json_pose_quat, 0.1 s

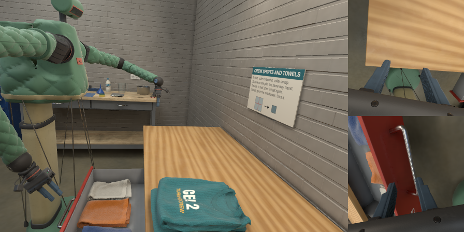R 178 -589 787, 61 0 -79, -79 1 -61, 34. L 687 355 1019, 0 -26 -97, 0 -97 26, 55. Base. Camera 542 -1460 1387, 16 96 -24, 99 -14 7
{"right": {"position": [0.178, -0.589, 0.787], "rotation": [0.229, -0.666, 0.673, -0.227], "gripper": 0.034}, "left": {"position": [0.687, 0.355, 1.019], "rotation": [0.130, 0.992, -0.001, -0.002], "gripper": 0.055}, "base": [0.000, 0.000, 0.000]}

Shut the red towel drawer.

{"right": {"position": [0.172, -0.594, 0.763], "rotation": [0.246, -0.661, 0.665, -0.246]}, "left": {"position": [0.686, 0.355, 1.020], "rotation": [0.130, 0.992, -0.001, -0.001]}}
